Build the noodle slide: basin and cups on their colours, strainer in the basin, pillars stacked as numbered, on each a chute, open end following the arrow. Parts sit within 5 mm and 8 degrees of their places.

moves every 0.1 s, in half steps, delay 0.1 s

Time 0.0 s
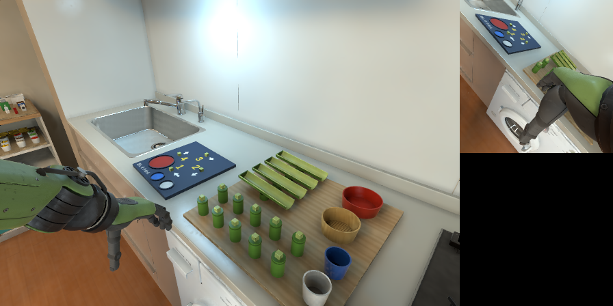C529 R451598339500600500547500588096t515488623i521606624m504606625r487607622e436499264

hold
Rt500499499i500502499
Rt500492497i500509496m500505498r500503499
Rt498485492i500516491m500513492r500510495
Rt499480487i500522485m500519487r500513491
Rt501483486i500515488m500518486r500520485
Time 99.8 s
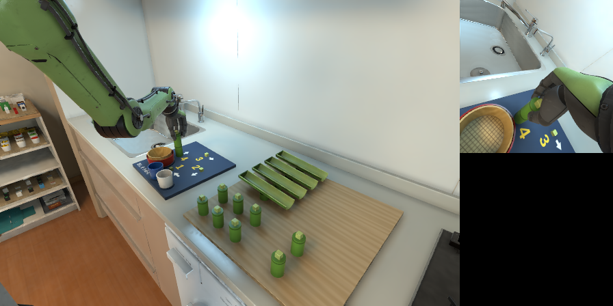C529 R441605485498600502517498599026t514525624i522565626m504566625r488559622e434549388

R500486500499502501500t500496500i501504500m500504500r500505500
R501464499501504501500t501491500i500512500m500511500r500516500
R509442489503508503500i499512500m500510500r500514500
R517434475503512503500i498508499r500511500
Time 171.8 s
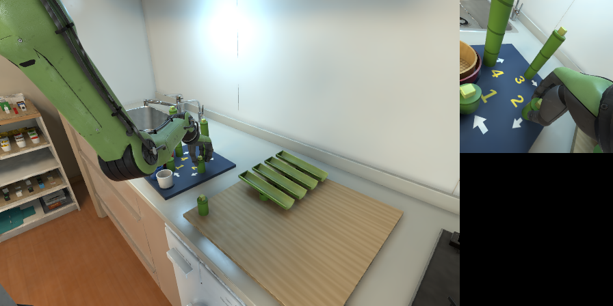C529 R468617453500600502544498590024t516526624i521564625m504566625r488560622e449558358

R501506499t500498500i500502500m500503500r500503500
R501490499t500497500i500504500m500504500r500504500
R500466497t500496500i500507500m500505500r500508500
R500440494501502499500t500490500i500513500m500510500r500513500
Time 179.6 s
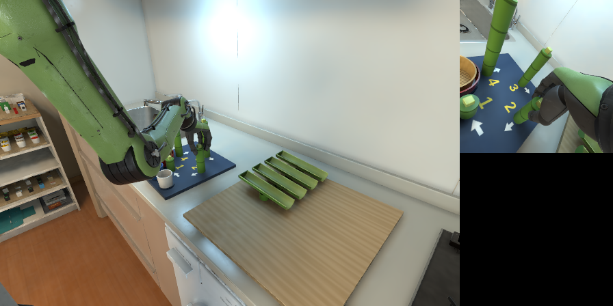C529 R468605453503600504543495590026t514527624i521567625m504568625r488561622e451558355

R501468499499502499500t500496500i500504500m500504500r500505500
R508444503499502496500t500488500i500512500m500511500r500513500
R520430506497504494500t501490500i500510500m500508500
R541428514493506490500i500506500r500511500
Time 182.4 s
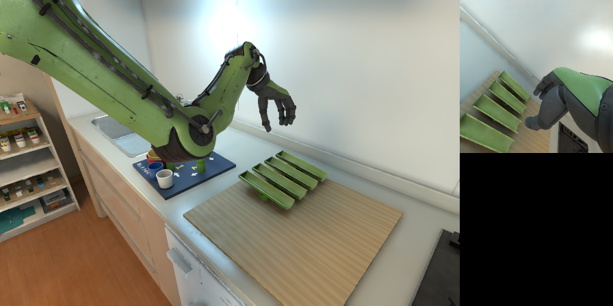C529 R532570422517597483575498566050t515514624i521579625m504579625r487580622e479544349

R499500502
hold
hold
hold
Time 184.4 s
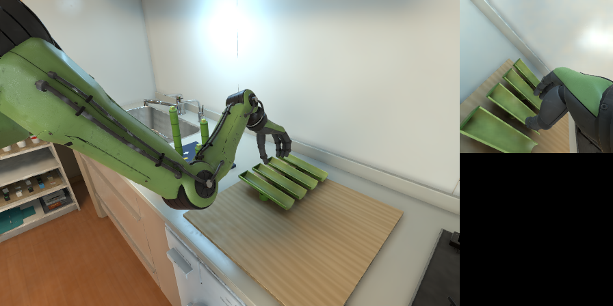C529 R532599423517597483575499566050t515514624i521579625m504579625r487580622e478571349

R500542500e500546500
R498532499e503542502
R497518501e502526501
hold
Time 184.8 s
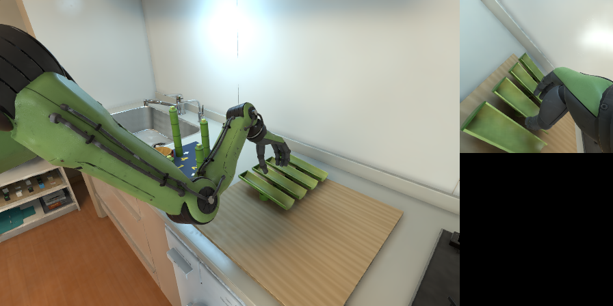C529 R532607423517597483575499566050t515514624i521579625m504579625r487580622e478581350

R500500500
hold
hold
hold
R511504502
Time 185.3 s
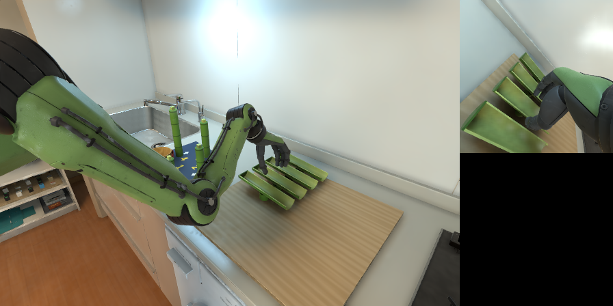C529 R532608423517597483575498566050t515514624i521579625m504579625r487580622e478582350

R520508502498500499500
R522514501497498498500
R516520500
R509516501
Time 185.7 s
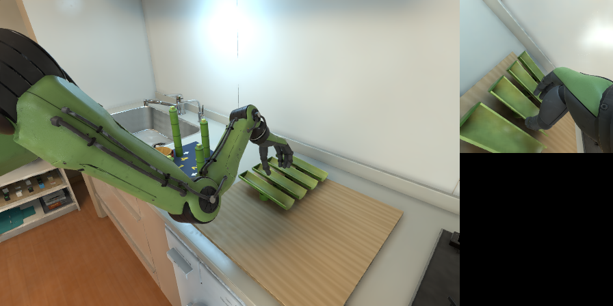C529 R535609423517597482575499566050t515514624i521579625m504579625r487580622e479581351

hold
hold
hold
R498516499499498502500
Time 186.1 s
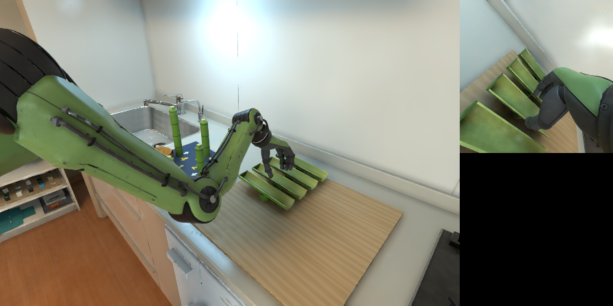C529 R536611423518597482574499567050t515514624i521579625m504579625r487580622e479581351

R497532501499496502500
R498538499
R498528499
R498516499
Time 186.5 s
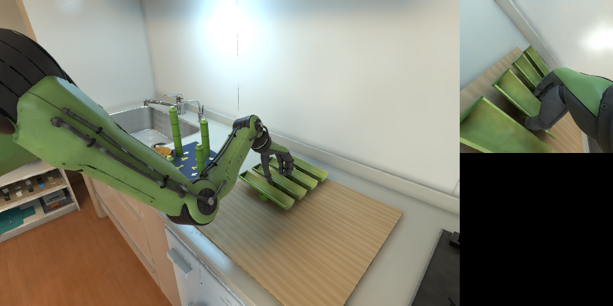C529 R536617423517597482573500568050t515514624i521579625m504579625r487580622e478582350

hold
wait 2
Rt500505500i500495500m500495500r500495500
R502498501
Rt500505500i500495500m500495500r500495500
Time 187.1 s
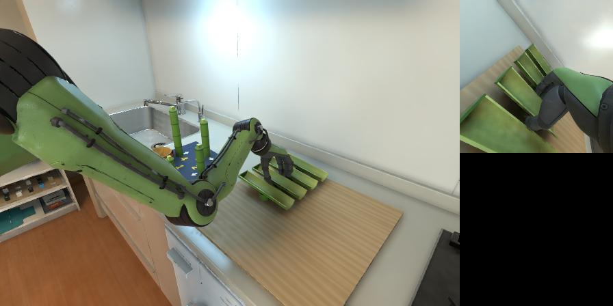C529 R536618423517597482573500568049t515515624i521578625m504578625r487579622e478582350

Rt500504500i500495500m500495500r500494500
R500500500t500499500i500495500m501500500r500494500
Rt500501500i500499500m500499500r500495500
Rt500511499i500496499m500497499
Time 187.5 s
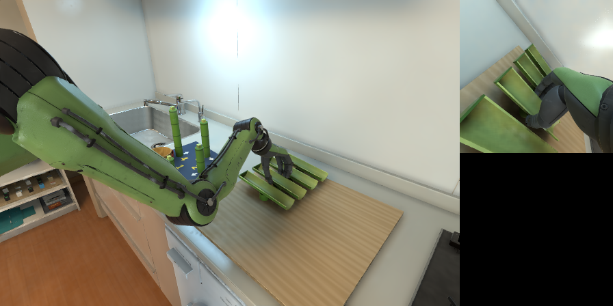C529 R536618423517597482573500568042t515517624i521573626m504574626r487571622e478582350

Rt501522496i500491498m500494498
Rt502527494i499486497m500492498
Rr500495499
Rt502526493i499484496m501490497
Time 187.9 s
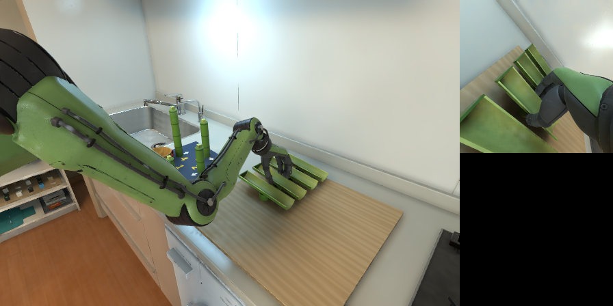C529 R536618423517597482573500568039t516520624i521573625m504574625r487570622e478582350

R500496500t501525493r501494498
R498492499
R497476501498500499500m500491498
R497458501498496496500
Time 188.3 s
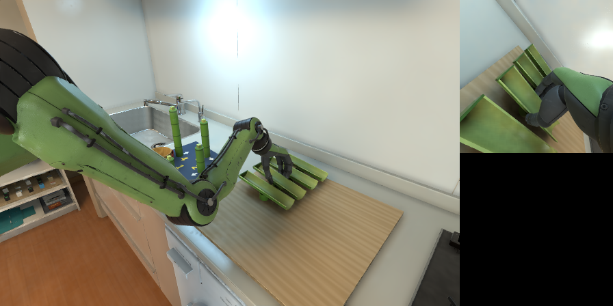C529 R536618423517597482573500568038t517520624i520572625m504573625r488569622e478582350

R493442500500488488500
R486438496502480480500
R476446489507476476500t499526493r500496499
R470456480515476474500
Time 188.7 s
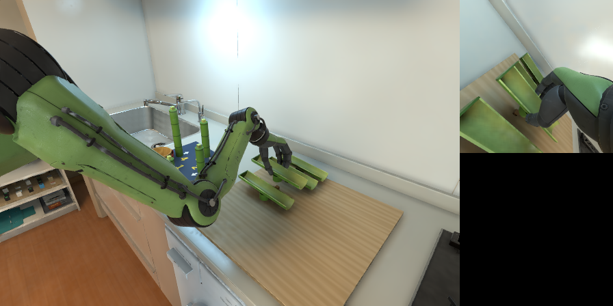C529 R535607423526595483568494574038t517520624i520572625m503573625r488569622e479582348

R468472472521478475500
R468480468525478477500
R469486466525476480500
R473490463524472482500
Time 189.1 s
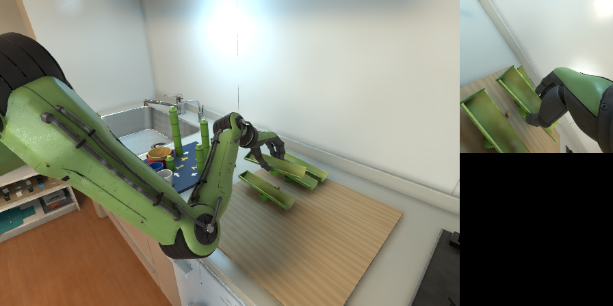C529 R530600419544590501552473581038t516520624i520572625m503573625r488569622e480584329

R475494463520468486500
R477494464515464490500
R478494466509462492500
R480494470503460495500
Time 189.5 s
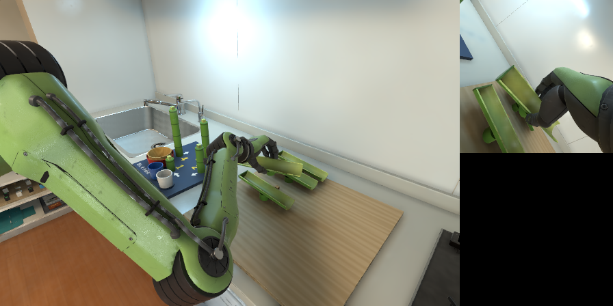C529 R525598412551582525529456585038t516520624i520572625m503573625r488569622e486574306

R483492477498460496500
R486490480494460499500t498526493
R487490486488462500500
R490490490486462501500
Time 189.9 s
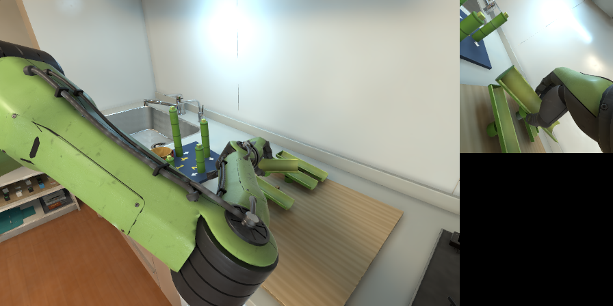C529 R521596408544581538503456590038t516520624i520572625m503573625r488569622e498551295

R491488495483462502500
R490488497482464503500
R490488501480466502500
R490488501478466501500
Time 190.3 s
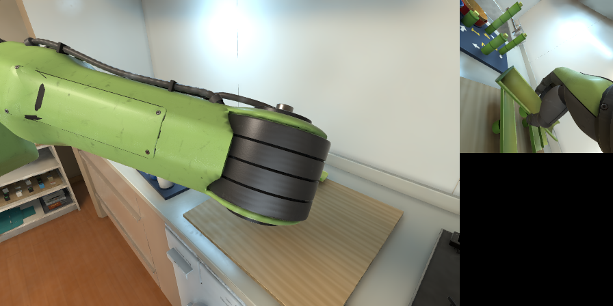C529 R518594406533586539478466592038t515520624i520572625m503573626r488569622e509526300

R489486503477466503500
R487486502479466504500
R486486501479466504500
R484486500480464502500
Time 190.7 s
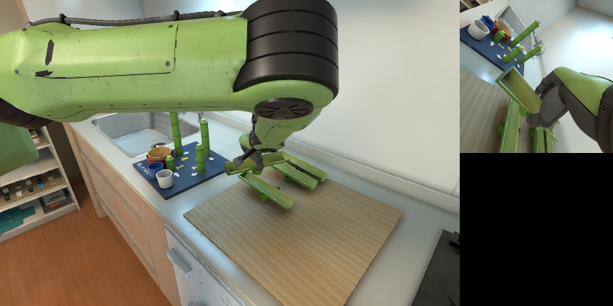C529 R515592406522592532457479588038t515520624i520572625m503573626r487569622e512507313

R481486496482464503500
R481486493484464504500
R480486491488462505500
R477486487491460504500
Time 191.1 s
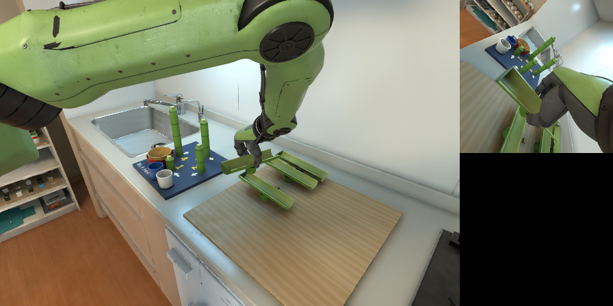C529 R511589405512596524436489576038t515520624i520572625m503573626r487569622e512496325

R477486484494460503500
R475484483495460501500
R475486483496460502500
R475488483498460503500
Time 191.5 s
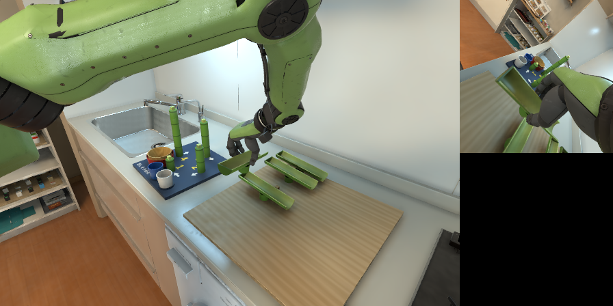C529 R507587402503598522417491555038t515520624i520572625m503573626r487569622e511492332

R477488484500460504500
R477486484500460504500
R475488483500460504500
R477488484500464504500
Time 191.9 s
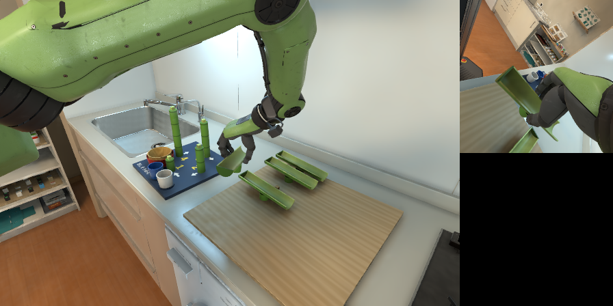C529 R501584399495598521405489529038t515520624i520572625m503573626r487569622e510489338

R484492491501476503500
hold
hold
hold
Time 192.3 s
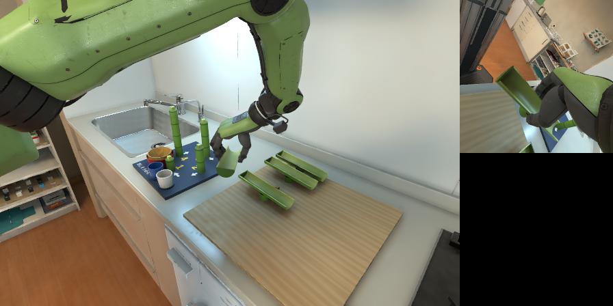C529 R498583397489597520402487511038t515520624i520572625m503573626r487569622e509487342

B500500503
B500500511
B500500524
R499498502 B500500537
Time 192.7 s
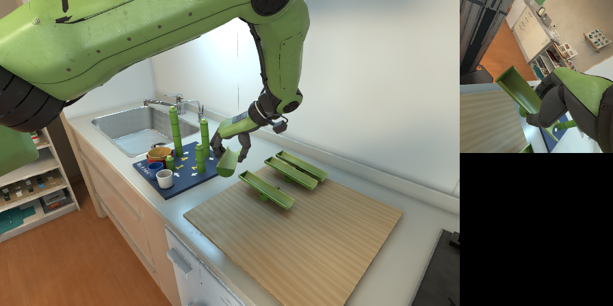C529 R497583398489597520401487511038t515520624i520572625m503573626r487569622e508487343

B500500549
B500500559
R497500500 B500500567
B500500573
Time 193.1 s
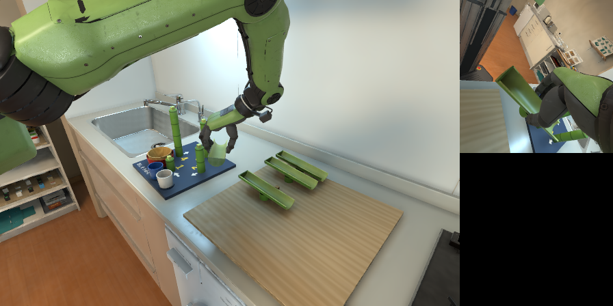C529 R487582412486597518401487498038t515520624i520572625m503573626r487569622e505487359

R497498500 B500500578
B500500581
B500500581
B500500580
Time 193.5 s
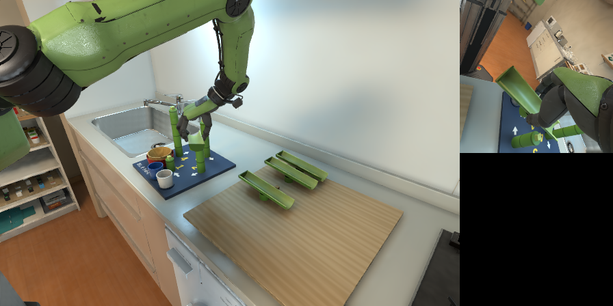C529 R466582433483597514404487476038t515520624i520572625m503573626r487569622e496487385

B500500576
B500500570
B500500562
B500500552
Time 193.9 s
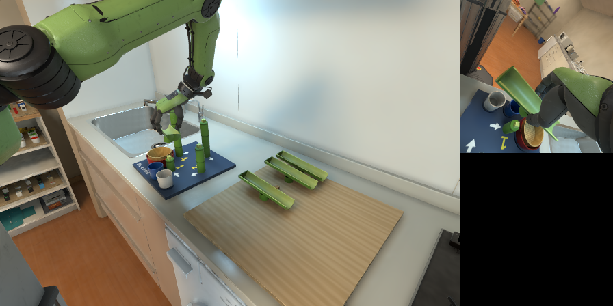C529 R442582448480597510411487456038t515520624i520572625m503573626r487569622e481487408

B500500541
R502500499i501486497r500496499 B500500529
B500500517
R504500499
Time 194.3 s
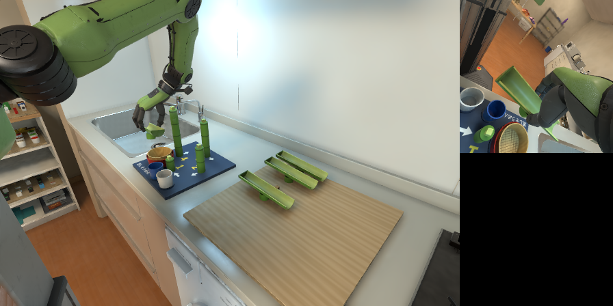C529 R426582455479598508418487445038t515520624i521572625m503573626r487569622e470487420

hold
hold
hold
hold
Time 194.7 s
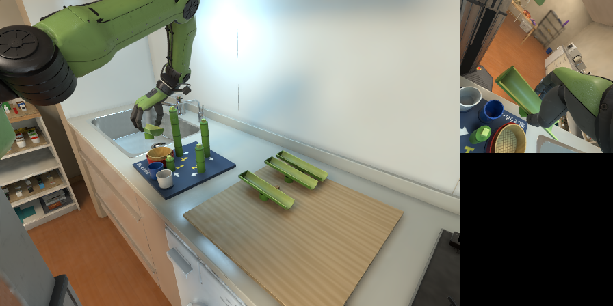C529 R425582455479597507418486444038t515520624i522572625m504574626r487570622e469487421

R519514500501494502500
R542534500503488503500
R559556499508486504500
R560566496512486504500
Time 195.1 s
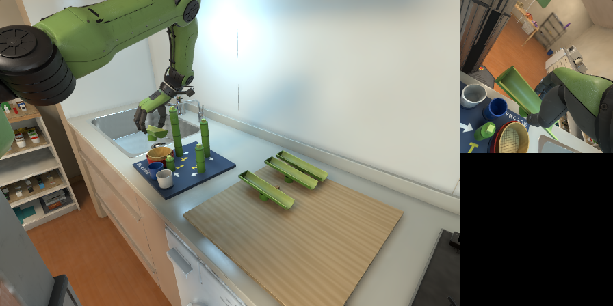C529 R429586455477597507421486441038t514520624i522572625m504574626r487570622e470490422

R551566493513488502500
R535554492513492500500t501526493i499486497m501490497
R518532496508496497500
R506512498504498499500
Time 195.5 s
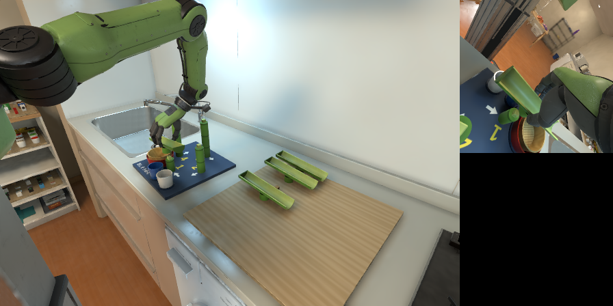C529 R440598454475596514426490433038t515520624i522572625m504574626r487570622e472498422

hold
hold
R498500501t502530491i499483496m500489497r500495499
R498502501501502497500t502534489i499481495m500488496
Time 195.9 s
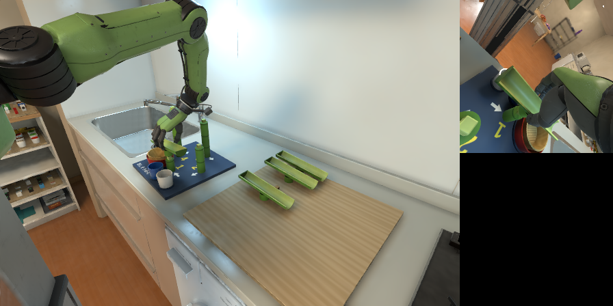C529 R440600454475596515427491433038t515520624i521572625m504574626r487570622e472499422

R496504501501504497500t503535488r500494499
R496506501i499480494
R497506499501502497500
R499508498503500497500
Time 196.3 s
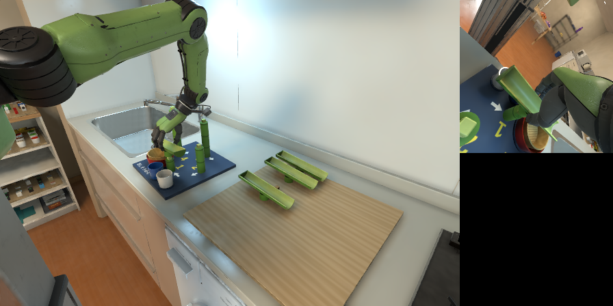C529 R440601454476596516425493434037t516521624i521572625m504573626r487569622e472499422

R499510498503500497500
R497512497504500499500
R497512499504500499500
R499514498503500497500
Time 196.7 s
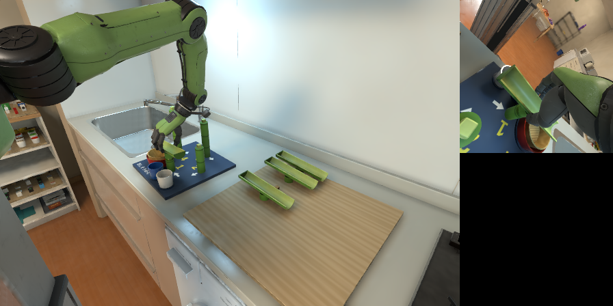C529 R440603454478596518425496434037t516521624i521572625m504573626r487569622e472499423

R499514498503502497500
R497516499503502497500t501535488m501488496r501494498
R499516498503500497500
R500512500501500497500
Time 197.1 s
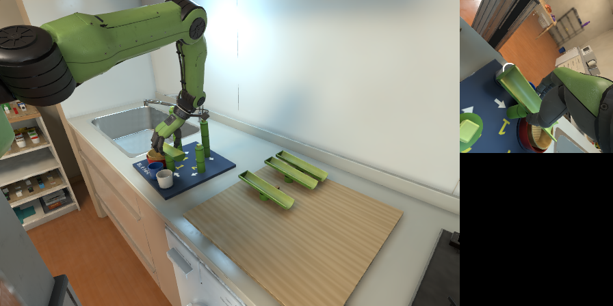C529 R440605454481596521425499434037t516521624i521571625m504573625r487569622e472500423

R501500502498500501500
hold
hold
hold
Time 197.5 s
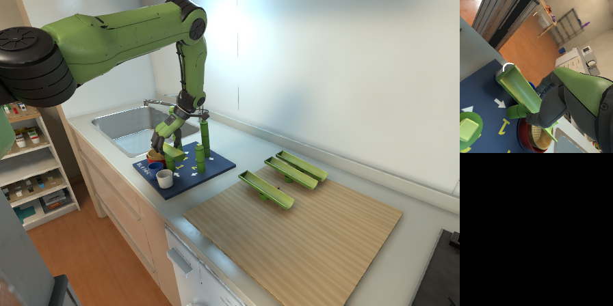C529 R440605454480596521425498434037t516520624i521571625m504573625r487569622e472500423

hold
hold
R501500497t500527492i500486497m500492498r500496499
R501498497498500501500t500510498i500495499m500497499r500499500
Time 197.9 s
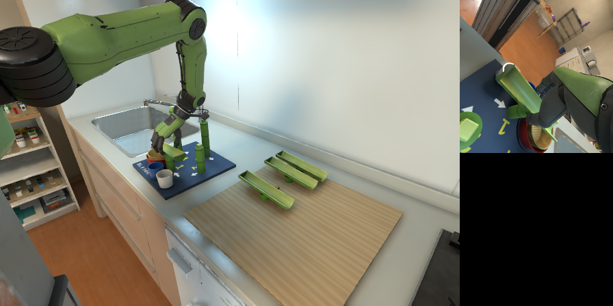C529 R439605454480596521425499434037t516520624i521571625m504573625r487569622e472500423

R501496497t500499500i500501500m500501500r500501500
R500494500499500503500t500498500i500502500m500502500r500502500
R501480502496498506500t500497500i500503500m500503500r500504500
R501464502490500508500t500497500i500503500m500504500r500505500
